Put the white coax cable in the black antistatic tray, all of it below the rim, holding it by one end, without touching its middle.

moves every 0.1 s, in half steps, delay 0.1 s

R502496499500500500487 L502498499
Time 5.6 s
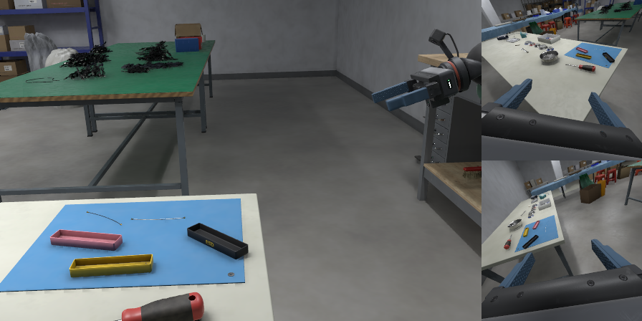C519 R568546475406533502505508600110e685634458 L501541288435538566576532557110e587612182

R494498496
R482502491501498497475
R461508483501498496500 L503496497
R435514475502496493488
R413518468503494491500
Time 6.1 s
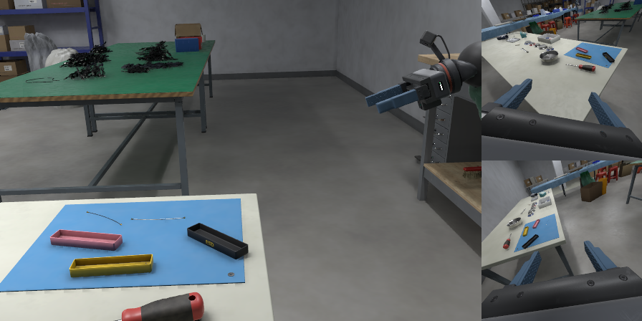C519 R560548473407536500503507600072e682631462 L501541288435538566576532557110e587611182

R404520464503494491487
R397522463503494489500
R399524462503494489487
R400522464503494489500
R396524461503494491487
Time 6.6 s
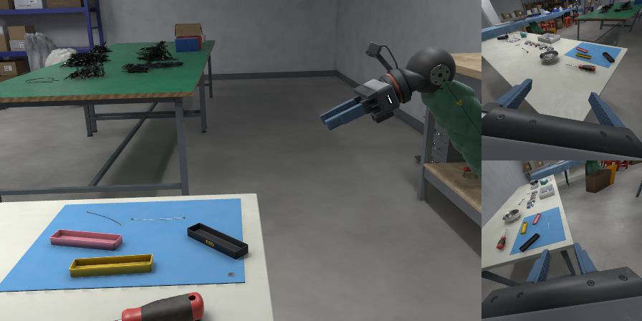C519 R533555464411545496499505600046e669621474 L501541288435538566576532557110e587611182

R399522462503494491500e438438548
R397522463505494490487
R400522464504492488500
R399522462503492489500
R397522463503494491500
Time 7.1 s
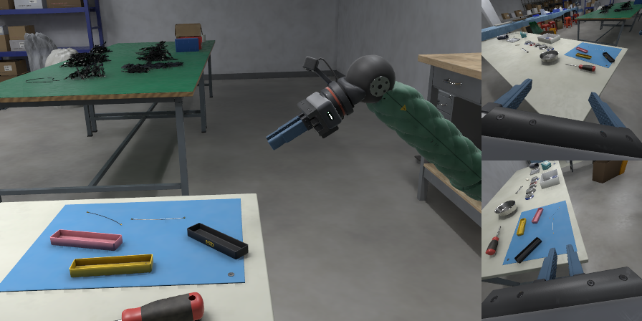C519 R506562455416554493493503600020e652604485 L501541288435538566576532557110e587611182

R395522463503494491500
R400524464503492491500
R408526463503492491500e421418522
R415534467503494491500e428418519
R422540473502496493500e428456499
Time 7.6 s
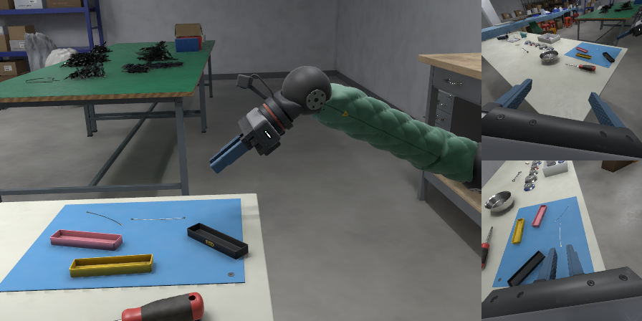C519 R481570447422562490487500599020e633583492 L501541288435538566576532557110e587611182

R431548476502496493500
R447550480501496496500
R468544485501496497500
R487536492
R498524494 L504496499
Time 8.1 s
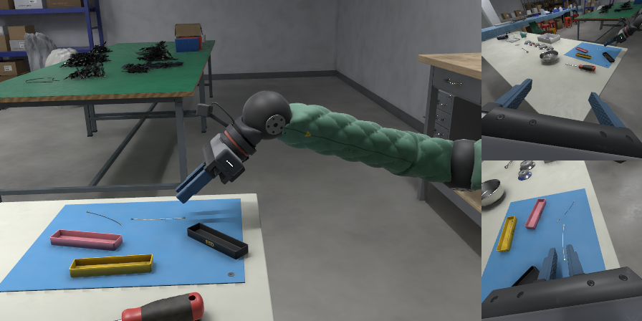C519 R468583443425565488484500599020e623586488 L501541288435538566576532557110e587611182

R501512497
R502506499
R502502499 L501498497
hold
hold
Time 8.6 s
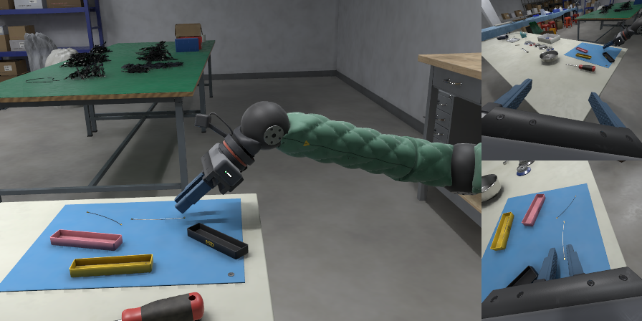C519 R468586443425565488484500599020e624587488 L501541288435538566576532557110e587611182

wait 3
R504494499
R504492499
R504492499
R504494499
hold
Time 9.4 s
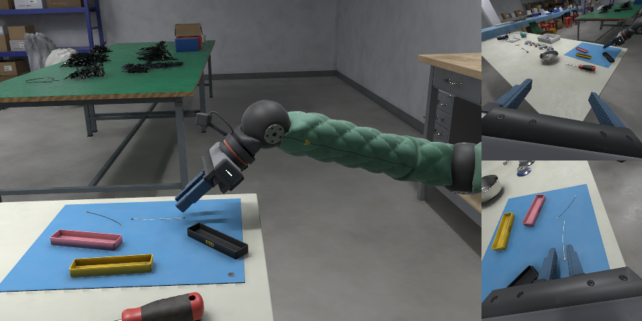C519 R469585443425565488484500599020e624587488 L501541288435538566576532557110e587611182

hold
R502498499
R503502501500502500500
R504510501
R504514499
R502516499
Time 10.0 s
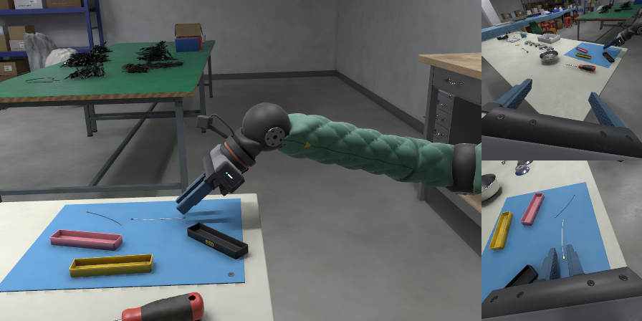C519 R469587443425565489485500599020e625588488 L501541288435538566576532557110e587611182

R502514499
R504510499
R504504499
hold
R502498499
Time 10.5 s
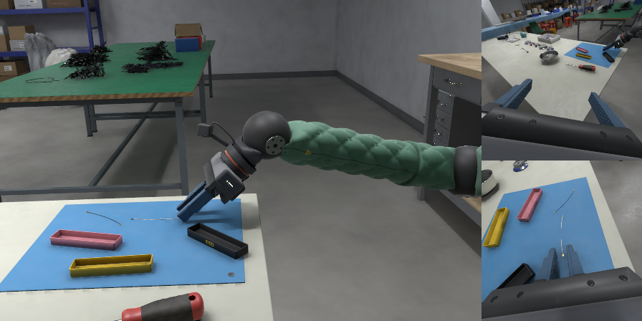C519 R469590443425565489485500599020e625589488 L501541288435538566576532557110e587611182

R502498499500500500480
hold
hold
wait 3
R501490497
R501480497
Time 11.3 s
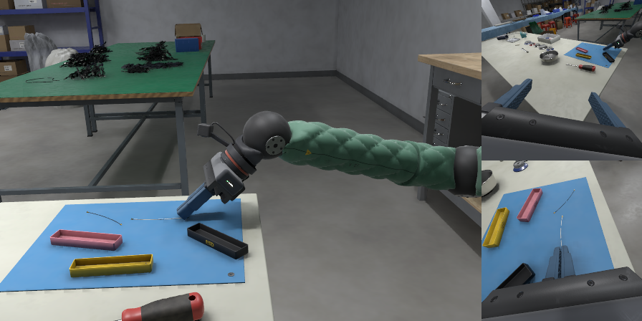C519 R469590443425565489485500599002e625589488 L501541288435538566576532557110e587611182

R502462499
R504446499
R505436496
R506434494500504500500
R514442485500512500500
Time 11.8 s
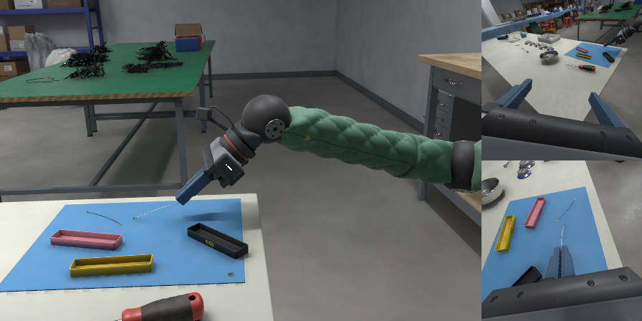C519 R469579443425565489486500599002e622584489 L501541288435538566576532557110e587611182

R523456473502518499500
R533472460502528499500
R539484451499534498500
R543494446499538498500
R544496448501538497500
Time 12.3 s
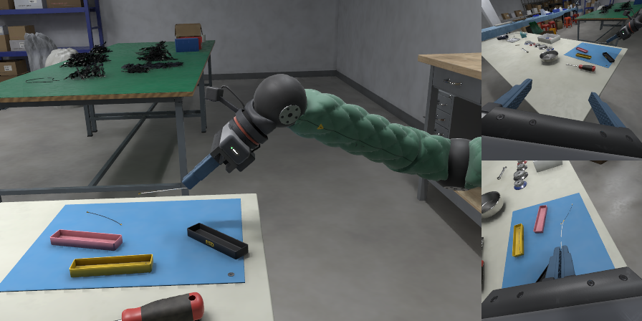C519 R476572434425566506508500600002e617586486 L501541288435538566576532557110e587611182

R546498447501538497500
R547496444499538498500
R545496445499538498500
R543498446499536498500e445506468
R541498451499534498500e448480482
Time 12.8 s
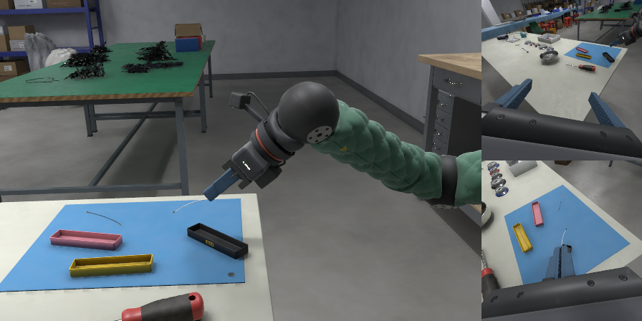C519 R487572420432567530540500592002e606592478 L501541288435538566576532557110e587611182

R537496460499530498500e456474489
R529502467499524496500e461486483
R521506474499516498500e472492486
R512510485499508498500e483490493
R506510494500504500500e494490502
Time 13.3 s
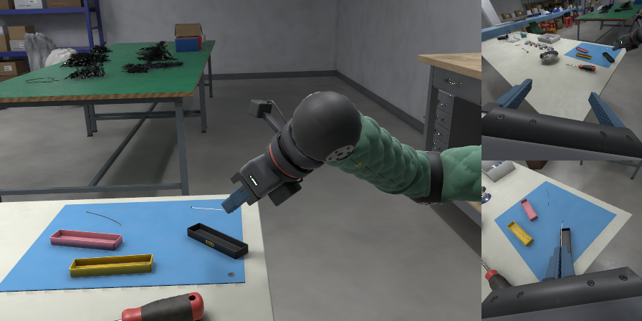C519 R494573412440568543558500581002e599586477 L501541288435538566576532557110e587611182

R504506499e497486505
R504502499e497486503
Re496490501
hold
hold
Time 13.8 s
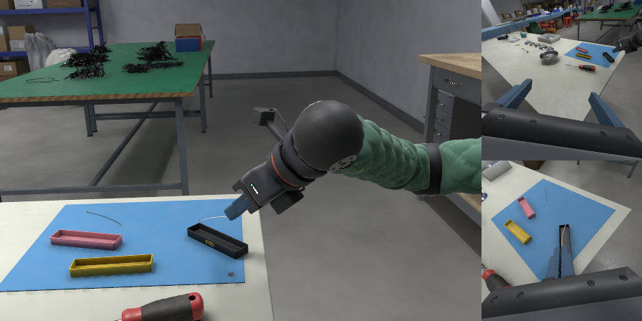C519 R494575411441568544559500581002e600583479 L501541288435538566576532557110e587611182

hold
R501496497
hold
hold
R502496499
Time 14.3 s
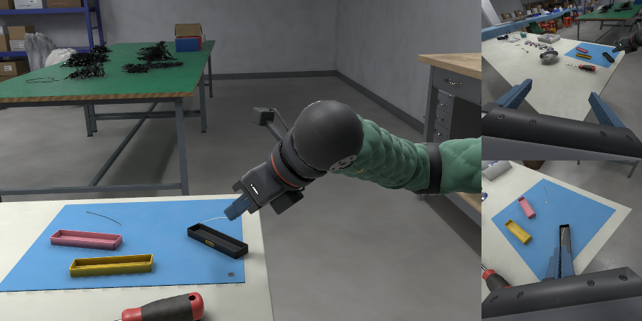C519 R494575411441568543559500581002e599583479 L501541288435538566576532557110e587611182

hold
hold
hold
hold
hold
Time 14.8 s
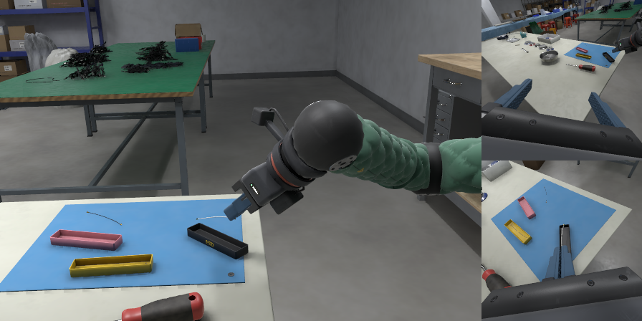C519 R494575411441568543559500581002e599583479 L501541288435538566576532557110e587611182

R502500499e497496499
R502506499e499486504
R502514499e502476512
R503522497499498498500e503472514
R504526499499500498500e501474510
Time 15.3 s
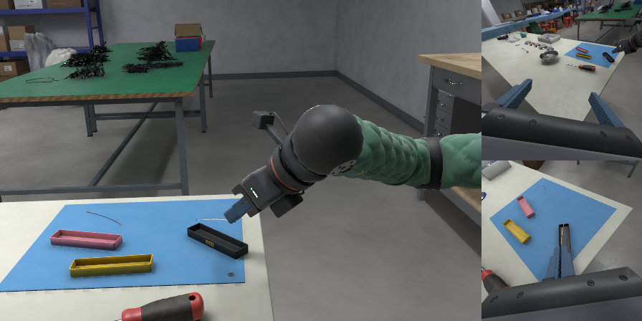C519 R494578412441568544559500580002e601578482 L501541288435538566576532557110e587611182

R502528499497502499500e501488504
R502526499498508501500e494502496
R504522499500512500500e486504490
R503518497502512499500e482500489
R502516499500510500500e484498490
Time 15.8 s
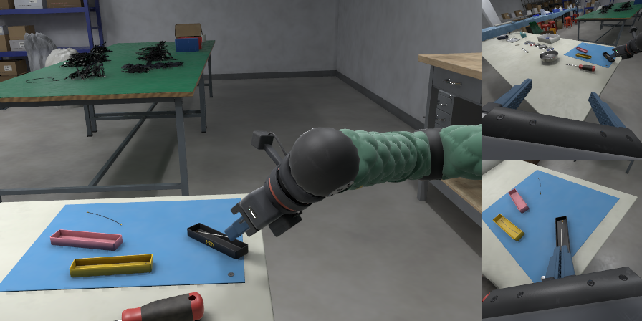C519 R494585412444569547564500577002e600575482 L501541288435538566576532557110e587611182

R502514499500506500500e491496497
R504512499e494492500
R504504499e494488500
R502502499e494488500
R501500497e492494496
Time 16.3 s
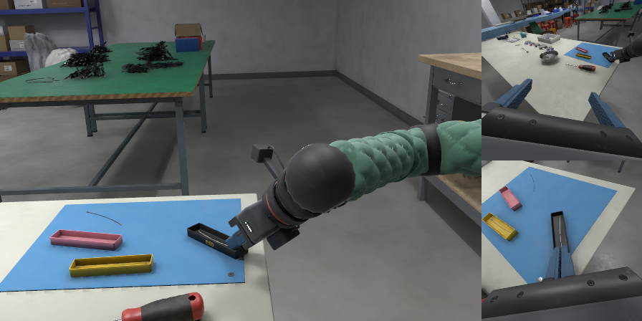C519 R494589412446569549567499575002e599572483 L501541288435538566576532557110e587611182

hold
hold
hold
R502496499500500500510
R502496499500500500505
R502492499
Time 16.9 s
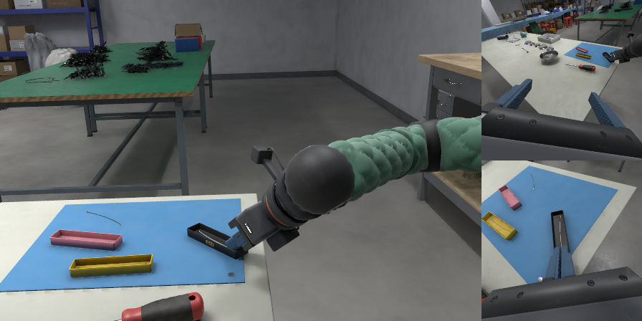C519 R494589412446569549567499575002e599571483 L501541288435538566576532557110e587611182

R502488499
R503476497
R505464496
R510450491501500502521e484482495
R518442484e480466498
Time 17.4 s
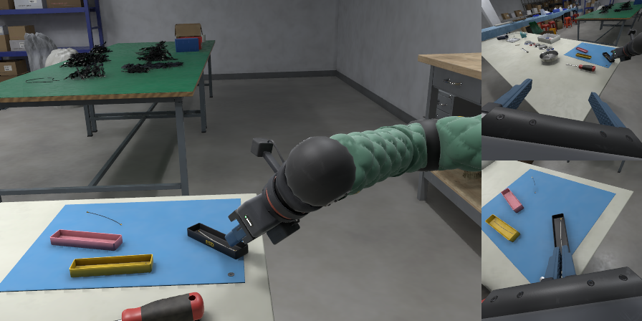C519 R494584411446569549567499575004e598569483 L501541288435538566576532557110e587611182

R526434477500500500540e477456499
R533432472500500500540e477452499
R530438475500500500529e478454497
R522456482e485464499
R513474489e489480497
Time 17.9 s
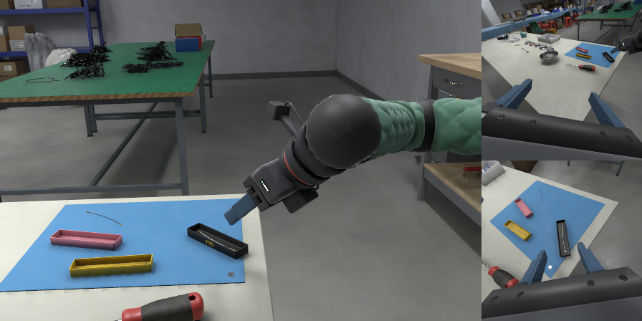C519 R500569406446568549567500575060e594557484 L501541288435538566576532557110e587611182

hold
hold
hold
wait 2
R501496496
hold
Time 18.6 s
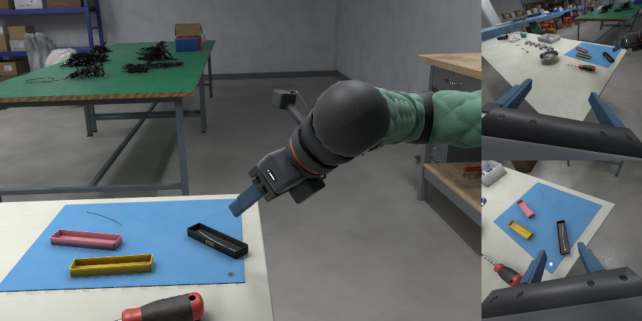C519 R501568405446569549566500575060e594556484 L501541288435538566576532557110e587611182

hold
hold
hold
hold
hold
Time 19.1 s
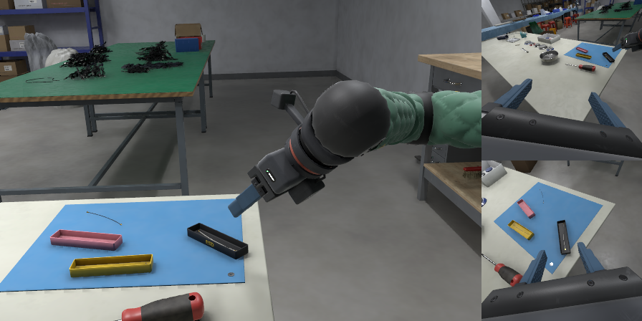C519 R501568405446569549566500575060e593556484 L501541288435538566576532557110e587611182

hold
hold
hold
hold
hold
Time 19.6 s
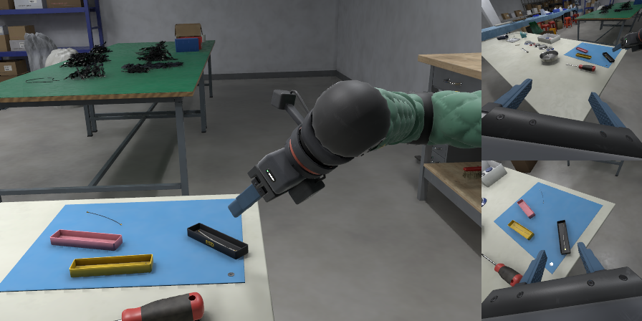C519 R501568405446569549566500575060e593556484 L501541288435538566576532557110e587611182

done
